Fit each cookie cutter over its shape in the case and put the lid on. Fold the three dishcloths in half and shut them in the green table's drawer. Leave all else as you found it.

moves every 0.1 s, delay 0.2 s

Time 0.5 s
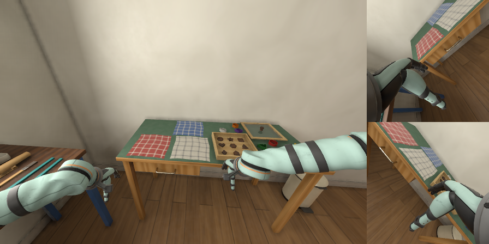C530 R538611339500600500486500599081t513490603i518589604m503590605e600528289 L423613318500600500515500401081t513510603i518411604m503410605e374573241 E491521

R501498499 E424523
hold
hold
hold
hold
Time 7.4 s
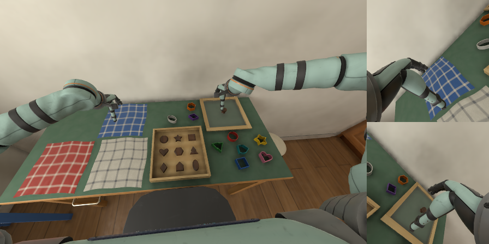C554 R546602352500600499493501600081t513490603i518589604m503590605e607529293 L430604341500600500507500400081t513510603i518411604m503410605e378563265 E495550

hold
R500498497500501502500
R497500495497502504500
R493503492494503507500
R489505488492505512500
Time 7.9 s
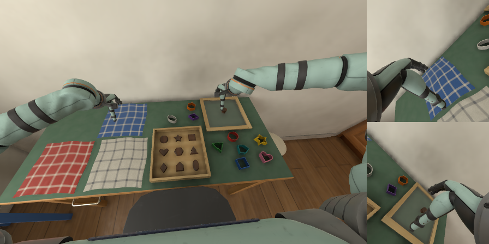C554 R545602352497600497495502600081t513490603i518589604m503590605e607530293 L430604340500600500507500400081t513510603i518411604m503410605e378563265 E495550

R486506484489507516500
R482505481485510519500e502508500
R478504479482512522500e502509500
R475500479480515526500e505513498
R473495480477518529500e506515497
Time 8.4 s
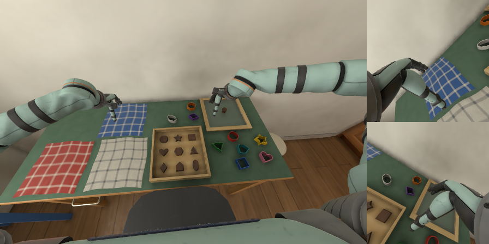C554 R535606342464591478506526596081t513490603i518589604m503590605e609534292 L431604340500600500507500400081t513510603i518411604m503410605e378563265 E495550

R472490482475521531500e507516496
R473483486472524534500e507517495
R476477492469527536500e509518493
R480472500467530537500e509520492
R487470509465532537500e509521491
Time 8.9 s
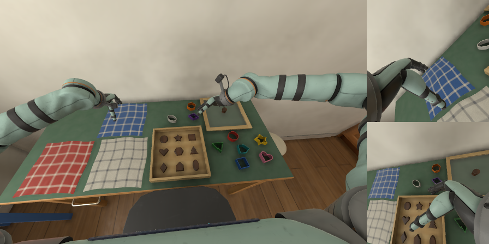C554 R517595335407528477509579561081t513490603i518589604m503590605e613542289 L431604340500600500507500400081t513510603i518411604m503410605e378563265 E495550

R497470518463534538500e509520490
R508473526460537538500e510521488
R520479533458538537500e510521487
R531487535457539537500e509521486
R540498534456539536500e510520484
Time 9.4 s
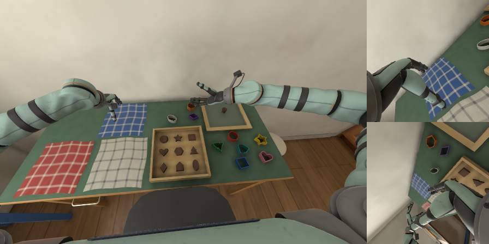C554 R519581349413470539469595505081t513490603i518589604m503590605e618552284 L431604340500600500507500400081t513510603i518411604m503410605e378563265 E495550

R547510531456539535500e509519484
R551521524456539534500e508517484
R552531515455538532500e508517483
R551537505456536531500e508514483
R546541494457534529500e507512484
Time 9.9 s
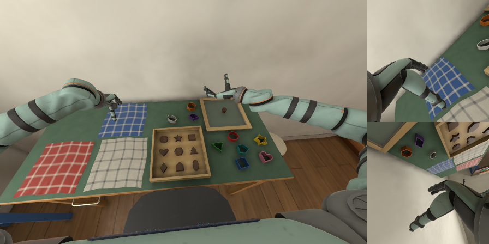C554 R547590366486498599411545488081t513490603i518589604m503590605e623561274 L430604340500600500507500400081t513510603i518411604m503410605e378563265 E495550

R540541485458533526500e507510484
R533539477460530524500e506509485
R526535472463527522500e505508486
R519530469466524520500e504507487
R513523468469520518500e504506488
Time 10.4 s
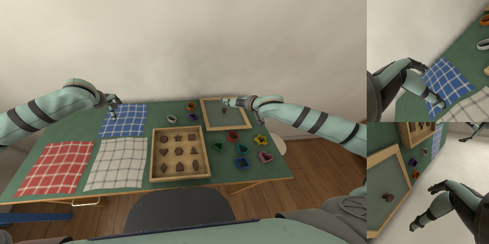C554 R570617354521576561406498534081t513490603i518589604m503590605e627566265 L430604340500600500507500400081t513510603i518411604m503410605e378563265 E495550

R509518468472517516500e503505490
R505513470475514513500e502504492
R502508474478511511500e501503494
R500505478482509509500e501504494
R500502482486507507500e501503495
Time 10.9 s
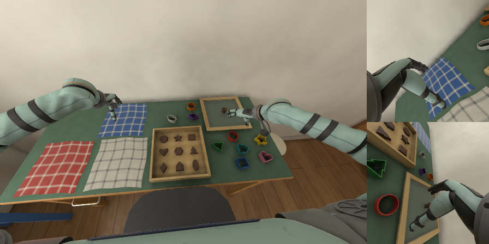C554 R573626336507599514421497561081t513490603i518589604m503590605e629568259 L430604341500600500507500400081t513510603i518411604m503410605e378563265 E495550

R499500486490505505500e501502497
R499499491494503503500e500501499
R500499496497501502500
hold
hold
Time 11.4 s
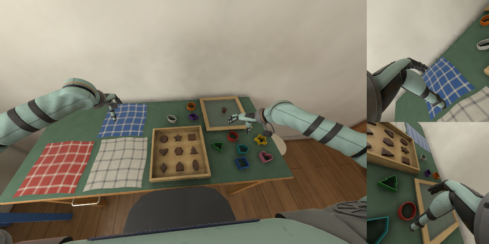C554 R572627331500600500425500567081t513490603i518589604m503590605e630569256 L430604341500600500507500400081t513510603i518411604m503410605e378563265 E495550

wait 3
R500497499
hold
hold
R499499498m500499500
R499503498t500505501i500495501m500495500
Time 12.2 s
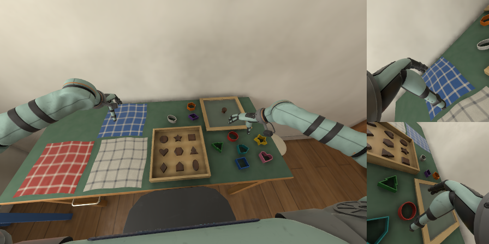C554 R572627331500600500425500566081t513490603i518589604m503590605e630569257 L430604341500600500507500400081t513510603i518411604m503410605e378563265 E495550

R500508499
R500514499t500505501i500495501m500495500
R500520499t500504501m500499500
R500524500t500513502i500492502m500496501
R499526500t500503500i500499500m500499500
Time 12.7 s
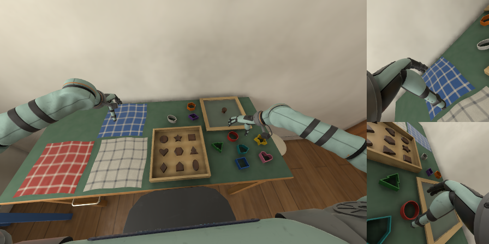C554 R572635331500600500425500566074t513496605i518583606m503584605e628573256 L430604341500600500507500400081t513510603i518411604m503410605e378563265 E495550

R499522499t500510501i500494501m500496500
R500516499t501518500i500489501m500493500
R500512499t500497500i500503500m500499500
R500510499t500489498i500506498m500502499
R500507499t499485498i500507498m500504500
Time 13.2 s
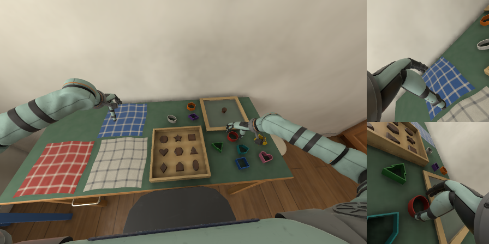C554 R572646331500600500425500566058t513507606i518577607m504579606e625580256 L430604341500600500507500400081t513510603i518411604m503410605e378563265 E495550

R500505499m500502500
Rt500497499
hold
hold
hold
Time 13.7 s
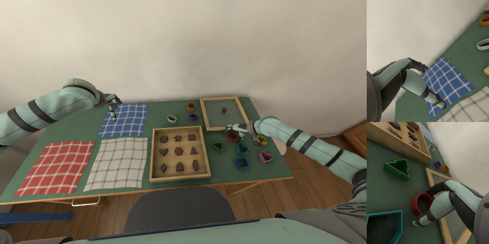C554 R572648331500600500425500566072t513497604i518581606m503582605e624582256 L430604341500600500507500400081t513510603i518411604m503410605e378563265 E495550

Rt500505501i500498500m500497500
Rt500507501i500496500m500495500
Rt500506500i500496500m500495500
Rt500504500i500496500m500495500
Rt500503500i500496500m500495500
Rt500504500i500496500m500495500
Rt500504500i500496500m500495500
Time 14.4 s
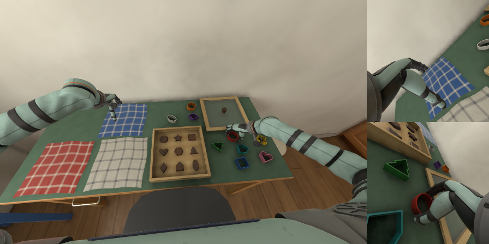C554 R572648331500600500425500566058t513504605i518575606m504575605e624582256 L430604341500600500507500400081t513510603i518411604m503410605e378563265 E495550

Rt500504500i500496500m500495500
Rt500504500i500496500m500495500
Rt500499500i500496500m500500499
Ri500499500m500501500
Rt500505500i500498500m500498500
Rt500511500i500496500m500496500
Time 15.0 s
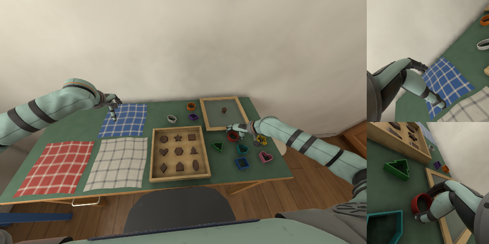C554 R572648331500600500425500566051t513506605i518570606m504570605e624582256 L430604341500600500507500400081t513510603i518411604m503410605e378563265 E495550

Rt501514499i500493499m500495499
hold
Ri500492499m500494499
Rt500512499
hold
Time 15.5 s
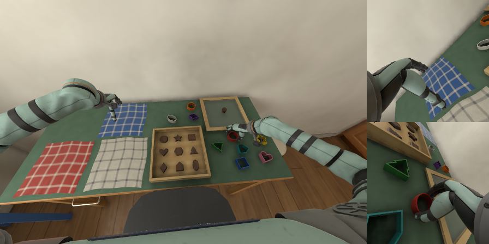C554 R572648331500600500425500566048t513508605i518569605m503569605e624582256 L430604341500600500507500400081t513510603i518411604m503410605e378563265 E495550

hold
R499495499
R499490499
R500485499
R499481499
R493478499
R484475499500499500500
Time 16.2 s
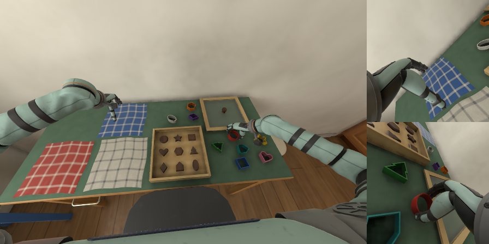C554 R572643331500600500425500567048t513508605i518569605m503569605e626578256 L430604340500600500507500400081t513510603i518411604m503410605e378563265 E495550

R475475498
R468478498
R463487498500500500500
R460495498
R459498497e480522516
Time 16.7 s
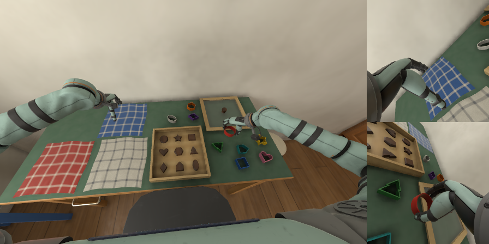C554 R558632331500600500425500566048t513508605i518569605m503569605e624577263 L430604341500600500507500400081t513510603i518411604m503410605e378563265 E495550

R459499497
R459499497
R459498497
R459498497
R459499497
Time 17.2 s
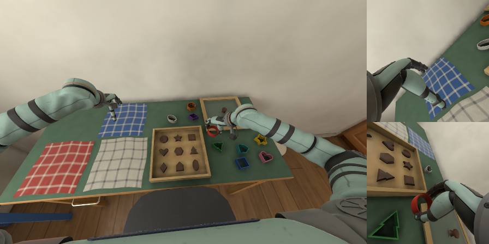C554 R537632330500600500425500566048t513508605i518569605m503569605e612588272 L430604340500600500507500400081t513510603i518411604m503410605e378563265 E495550

R459499498
R459498498
R459498497
R459498497
R460498497
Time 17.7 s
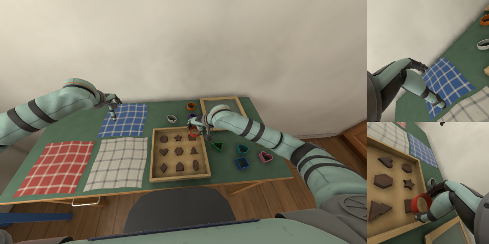C554 R514632330500600500425501566048t513508605i518569605m503569605e595595282 L431604340500600500507500400081t513510603i518411604m503410605e378563265 E495550

R460498497
R462499497
R465501497
R470504497
R476506497
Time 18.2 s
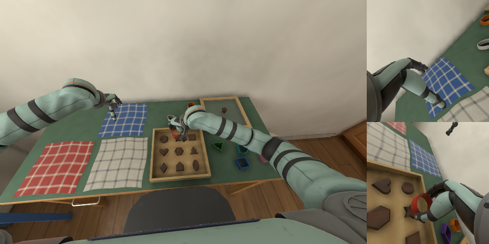C554 R492632329501600500425501566048t513508605i518569605m503569605e576598288 L431604340500600500507500400081t513510603i518411604m503410605e378563265 E495550

R481507497
R484506497
R488503498
R492501498
R497500499
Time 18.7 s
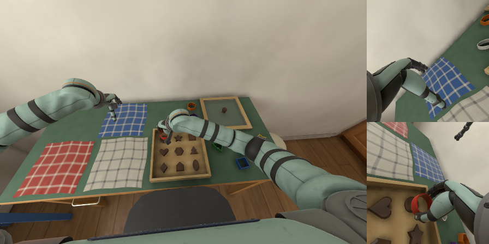C554 R479636329501600500425501566048t513508605i518569605m503569605e566599289 L431604340500600500507500400081t513510603i518411604m503410605e378563265 E495550

R500499499
hold
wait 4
R502498500
hold
hold
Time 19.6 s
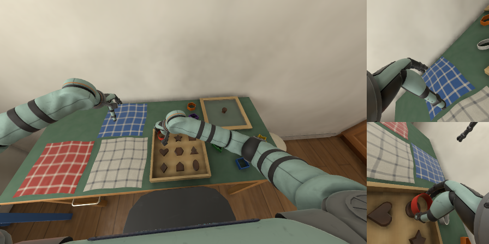C554 R478637329500600500425500566048t513508605i518569605m503569605e565600289 L431604340500600500507500400081t513510603i518411604m503410605e378563265 E495550

hold
R501500498
R501502498
R501504498
R501504498
R501504498
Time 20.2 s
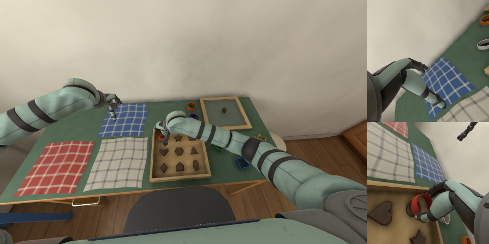C554 R478638328500600500425500566048t513508605i518569605m503569605e565600288 L431604340500600500507500400081t513510603i518411604m503410605e378563265 E495550

R501504498
R501504499
R501504499
R501504499
R501503499
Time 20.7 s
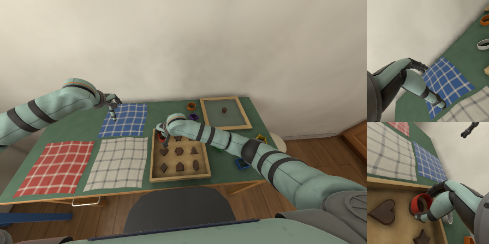C554 R478641328500600500425500566048t513508605i518569605m503569605e565601287 L431604340500600500507500400081t513510603i518411604m503410605e378563265 E495550

R501502499
R501502499
R501501499
R501500499
R501500499
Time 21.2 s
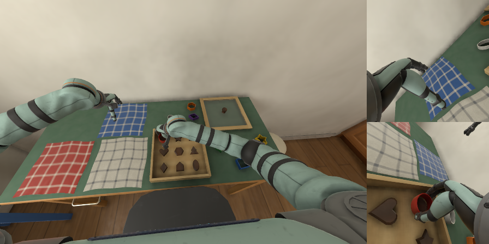C554 R478643328500600500425500566048t513508605i518569605m503569605e565602287 L431604340500600500507500400081t513510603i518411604m503410605e378563265 E495550

R501501499
R501501499
R501500499
R501500499
R501501499
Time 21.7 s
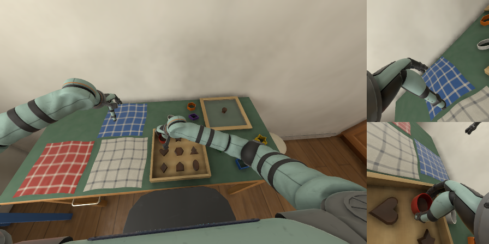C554 R478644328500600500425500566048t513508605i518569605m503569605e565602286 L431604340500600500507500400081t513510603i518411604m503410605e378563265 E495550

hold
R501500500
hold
R501500499
Rt501513499i499493500
hold
R501499499
hold
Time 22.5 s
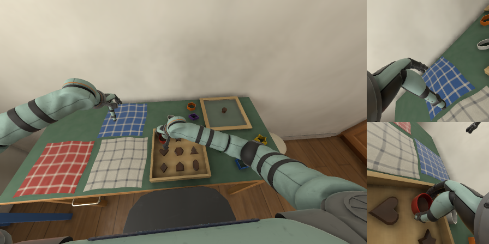C554 R478645328500600500425500566048t513508605i517569605m503569605e565602286 L431604340500600500507500400081t513510603i518411604m503410605e378563265 E495550

hold
hold
R501498499
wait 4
R501499499t500507500i500496500m501497500
Rt500501500i500499500m500499500
Rt500499500i500501500m500501500
Rt500499500i500502500m500502500
Rt500498500i500502500m500502500
Rt500498500i500503500m500503500
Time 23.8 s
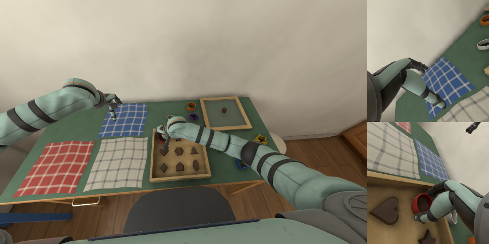C554 R478645328500600500425500566053t513506605i518571606m503571605e565602286 L431604340500600500507500400081t513510603i518411604m503410605e378563265 E495550

Rt500496500i500505500m500505500
Rt500497500
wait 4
R501496500
R501493500
R501489500
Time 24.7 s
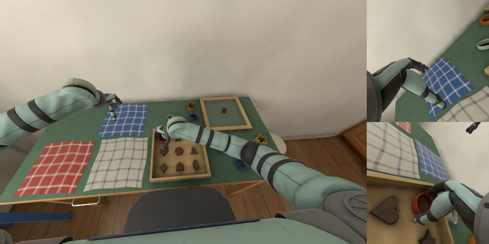C554 R478644328500600500425500566061t513503605i518576606m503576605e565602286 L431604340500600500507500400081t513510603i518411604m503410605e378563265 E495550

R502485500t500502500i500498500m500498500
R503482505500503500500i500499500m500499500
R504481509500507500500t500507500i500496500m500497500
R504485512500511500500t500499500i500501500m500499500
R504489513501514500500t500504500i500497500m500497500
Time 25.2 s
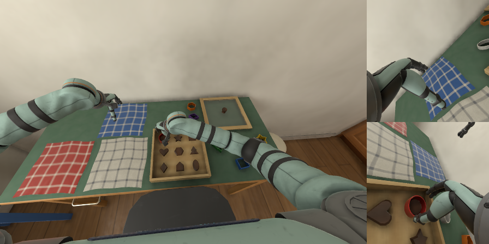C554 R479637330500600500428500570056t513505605i518574606m503574605e565600288 L431604340500600500507500400081t513510603i518411604m503410605e378563265 E495550

R505493513501516500500t500499500i500500499m500500499
R505495512500516500500i500499500m500501500
R504497511500516500500i500501500m500501500
R504499511501516500500
R504499510501515500500
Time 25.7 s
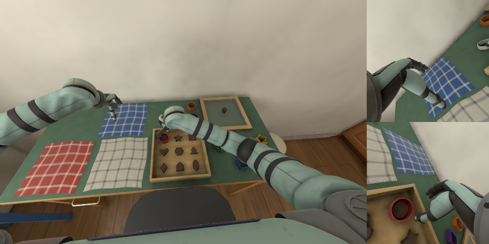C554 R481634338500600500452500588055t513506605i518573605m503574605e560601288 L431604340500600500507500400081t513510603i518411604m503410605e378563265 E495550

R504499510501516500500
R504499510501516500500
R504499511500516500500
R504499511500516500500
R504499511501516500500
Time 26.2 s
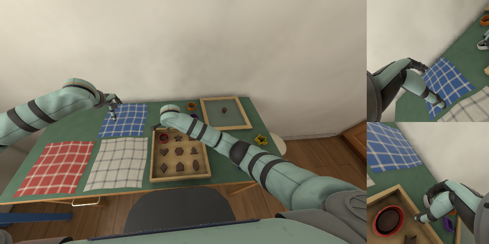C554 R483634344500600500481500598055t513506605i518573605m503574605e553602286 L431604340500600500507500400081t513510603i518411604m503410605e378563265 E495550

R504499510501515500500e487495502
R504498510501515500500e487494503
R504498511501516500500
R504499511500516500500
R504499510500516500500e486489506
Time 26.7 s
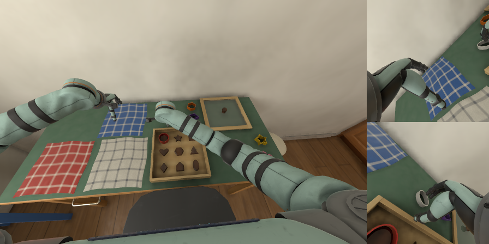C554 R485635351500600500511500599055t513506605i518573605m503574605e545600287 L431604340500600500507500400081t513510603i518411604m503410605e378563265 E495550

R504499510501516500500e488485510
R504498511501516500500e488483511
R504498511500515500500e487482511
R504499511500515500500e486481510
R504500511500515500500e484479509
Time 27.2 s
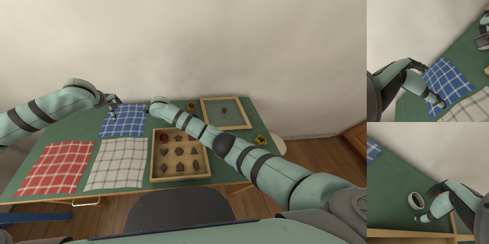C554 R487635357500600500541500591055t513506605i518573605m503574605e538592291 L431604340500600500507500400081t513510603i518411604m503410605e378563265 E495550

R504506509500511500500e486480507
R504512507501506500500e489483505
R504516506e490487503
R503518503e489490501
R502515501e489493499
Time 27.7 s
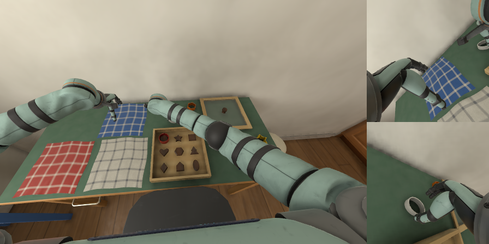C554 R488642363500600500556499583055t513506605i518573605m503574605e532583295 L431604340500600500507500400081t513510603i518411604m503410605e379563265 E495550

R501511500e489495498
R501508498e491497498
R502504498e493498499
R502501498e495498499
Re497499500
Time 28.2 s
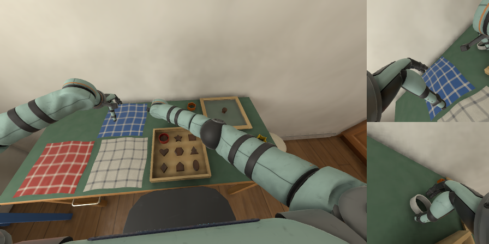C554 R489648364500600500556499583055t513506605i518573605m503574605e528581294 L431604340500600500507500400081t513510603i518411604m503410605e379563265 E495550

hold
hold
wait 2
R501498497
hold
hold
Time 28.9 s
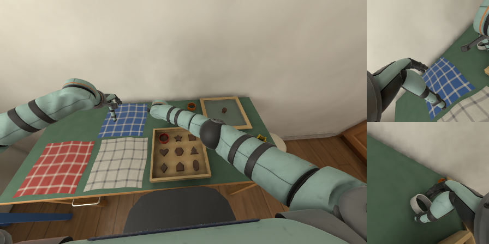C554 R488648363500600501556500583055t513506605i518573605m503574605e528581294 L431604340500600500507500400081t513510603i518411604m503410605e379563265 E495550

hold
Rt500503500i500495500m500495500
hold
Rt500503500i500495500m500495500
Rt500503500i500495500m500495500
Rt500503500i500495500m500495500
Rt500504500i500495500m500495500
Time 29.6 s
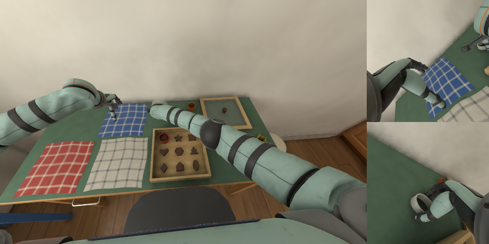C554 R488648363500600501556499583047t513508605i517568605m503568605e528581294 L431604340500600500507500400081t513510603i518411604m503410605e379563265 E495550

Rt500504500i500495500m500495500
Rt500504500i500495500m500495500
Rt500505500i500495500m500495500
Rt499500500i500499500m500495500
Rt500503499i500498499m500500499
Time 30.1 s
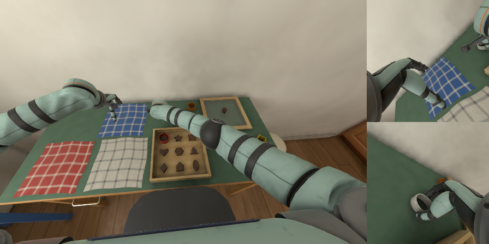C554 R488648363500600501556499583035t513513605i517560606m504560605e528581294 L431604340500600500507500400081t513510603i518411604m503410605e379563265 E495550

Rt500509499i500495499m500499499
Rt501514498i500493499m500498499
Ri500493499m500496499
Rt501513498i500491498m500494499
hold
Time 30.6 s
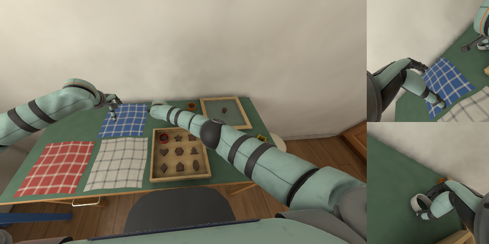C554 R488648363500600501556499583033t513515605i518560605m503560605e528581294 L431604340500600500507500400081t513510603i518411604m503410605e379563265 E495550

hold
R502494498
R502489498
R502486498e508496508
R502483498e511493510
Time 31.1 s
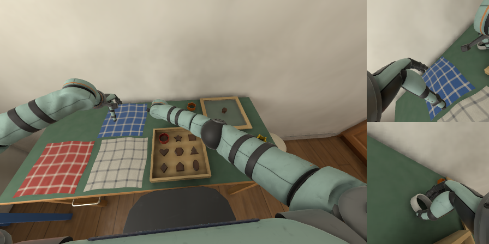C554 R489646363500600501556500583033t513514605i518559605m503560605e530581295 L431604340500600500507500400081t513510603i518411604m503410605e379563265 E495550

R503478494500498500500e520495512
R506475489499495500500
R508479485499491500500
R509485482500487500500
R510490481500485500500
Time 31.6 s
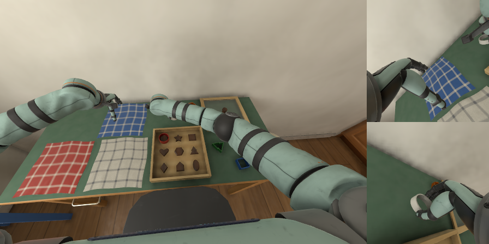C554 R490636359500600501549499587032t513514605i518559605m503560605e543581300 L431604340501600500507500400081t513510603i518411604m503410605e379563265 E495550

R509493481499484500500
R509494481499483500500
R509495481499483500500
R509496482499484500500
R509498482499484500500
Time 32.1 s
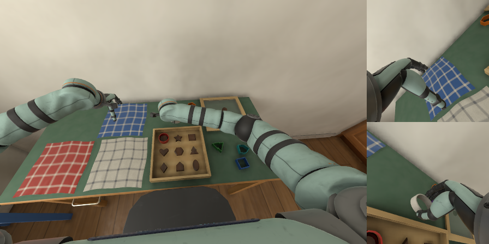C554 R494632349500600501520499598032t513514605i518559605m503560605e561584301 L431604340501600500507500400081t513510603i518411604m503410605e378563265 E495550

R508499482500483500500
R508499482500483500500
R508499483499484500500
R508499483499484500500
R508499483499484500500
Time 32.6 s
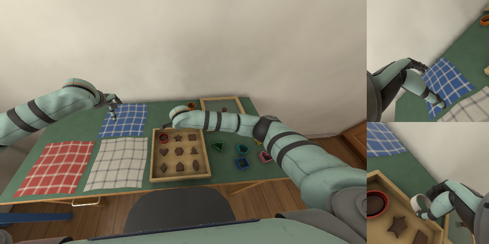C554 R498632339500600501489499599032t513514605i518559605m503560605e574584299 L431604340500600500507500400081t513510603i518411604m503410605e378563265 E495550

R509499483500484500500
R509499483500483500500
R508499483499483500500
R508499483499484500500
R508498483500484501500
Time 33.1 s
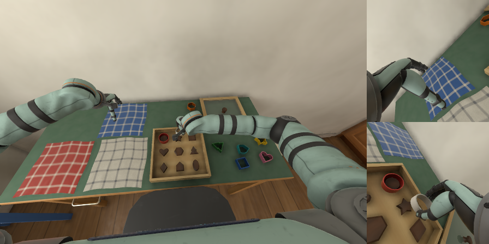C554 R502632330500600501458500591032t513514605i518559605m503560605e586582297 L431604340500600500507500400081t513510603i518411604m503410605e378563265 E495550

R508499483500484501500
R508499483499484500500
R508499483499484500500
R508498483500484500500
R508499482500483500500
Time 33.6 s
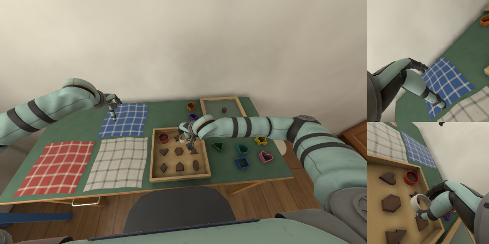C554 R506632321500600500432499573032t513514605i518559605m503560605e596578294 L431604340500600500507500400081t513510603i518411604m503410605e378563265 E495550

R508499483499483500500
R508499484499484500500
R508499483499484500500t502514497i499491498
R507499483500484500500e508485501
R507499482500484500500
